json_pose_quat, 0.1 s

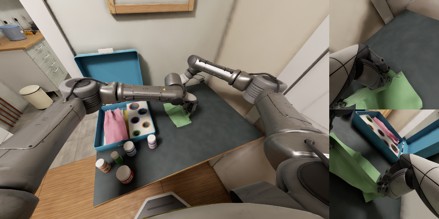R 718 -221 73, 14 6 -99, -14 99 4, 0, tips 17 42 134, 25 53 135, 6 51 136, -11 51 132. L 544 -244 72, -1 4 -100, -14 99 4, 0, tips 18 -45 133, 30 -54 135, 7 -55 135, -12 -52 132. Base. Head -12 46. Camera 136 -19 557, 68 -14 -72, -20 -98 0
{"right": {"position": [0.718, -0.221, 0.073], "rotation": [0.073, -0.068, 0.995, 0.024], "gripper": 0.000, "thumb": [0.017, 0.042, 0.134], "index": [0.025, 0.053, 0.135], "middle": [0.006, 0.051, 0.136], "ring": [-0.011, 0.051, 0.132]}, "left": {"position": [0.544, -0.244, 0.072], "rotation": [0.002, 0.071, -0.997, -0.019], "gripper": 0.000, "thumb": [0.018, -0.045, 0.133], "index": [0.030, -0.054, 0.135], "middle": [0.007, -0.055, 0.135], "ring": [-0.012, -0.052, 0.132]}, "base": [0.000, 0.000, 0.000], "head": [-0.202, 0.799]}

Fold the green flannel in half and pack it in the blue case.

{"right": {"position": [0.717, -0.206, 0.064], "rotation": [0.081, -0.068, 0.994, 0.038], "thumb": [0.020, 0.070, 0.121], "index": [0.020, 0.036, 0.127], "middle": [0.005, 0.042, 0.131], "ring": [-0.011, 0.052, 0.132]}, "left": {"position": [0.541, -0.229, 0.063], "rotation": [0.003, 0.071, -0.997, -0.033], "thumb": [0.021, -0.073, 0.119], "index": [0.020, -0.038, 0.127], "middle": [0.006, -0.045, 0.130], "ring": [-0.011, -0.051, 0.132]}}
